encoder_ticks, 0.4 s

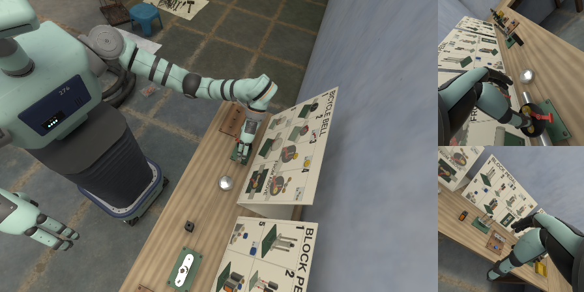R joints 118 81 -59 118 -126 117 -154, 458 -194 346, 0 0 -100, 100 0 0, 81, tips 13 -10 103, 18 89 104, 3 90 105. L joints 66 34 4 68 110 -132 -4, 626 261 114, 0 1 -100, -36 93 1, 68, tips 13 1 104, 18 -80 105, 3 -80 105. Torso joints 177. Base. Camera 708 -102 751, -20 43 -88, 84 54 7
3391,2968,1375,3388,615,3377,298,81,13,-10,103,18,89,104,3,90,105,2796,2439,2097,2819,3300,549,2002,68,13,1,104,18,-80,105,3,-80,105,177,0,0,2048

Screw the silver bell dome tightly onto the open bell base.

3391,2968,1375,3388,615,3377,298,81,13,-10,103,18,89,104,3,90,105,2732,2369,2068,2991,3045,700,2235,72,13,3,104,18,-81,105,3,-82,105,177,0,0,2048
